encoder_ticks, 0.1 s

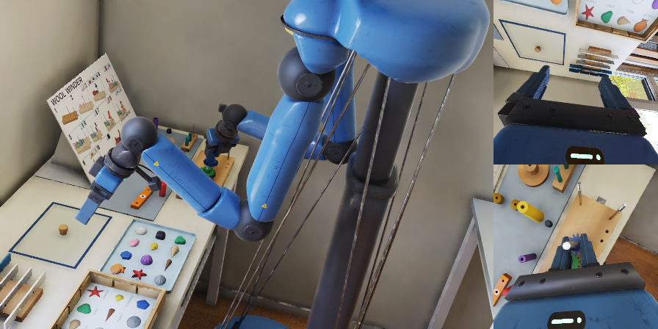R joints 11 -25 119 -22 -71 -135, 348 -349 85, 31 -43 -85, -80 -60 0, 21. L joints 13 2 129 6 -106 -10, 482 285 248, 43 0 -90, 0 100 0, 94. Torso joints 706. Base. Camera 31 1371 1071, 10 -86 -50, -97 -20 15
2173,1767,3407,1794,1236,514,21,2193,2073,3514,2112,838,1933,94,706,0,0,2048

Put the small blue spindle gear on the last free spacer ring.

2176,1766,3399,1796,1247,510,0,2193,2073,3514,2112,838,1933,94,706,0,0,2048
